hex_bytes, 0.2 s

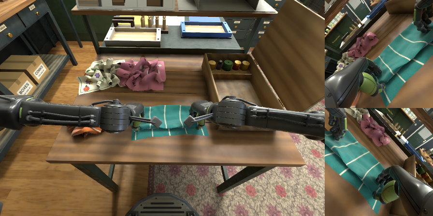R 137 503 322, 0 100 0, -25 0 97, 30, tips 15 24 125, 21 69 125, 4 70 126, -13 70 121, -28 72 109. L -87 505 314, 0 100 1, -14 1 -99, 30, tips 15 -24 124, 21 -69 125, 4 -70 125, -13 -70 122, -28 -72 109. Base. Head 0 52. Camera 521, 1 79 61, 100 -1 0

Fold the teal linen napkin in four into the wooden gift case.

80080980F800800800D0B80085E7FF8007BA7F97FD7A98028007C18007FF7C2800800800800800800800C928007C87FD7F78388007F783D80180084C8007FF83E800800800800800800
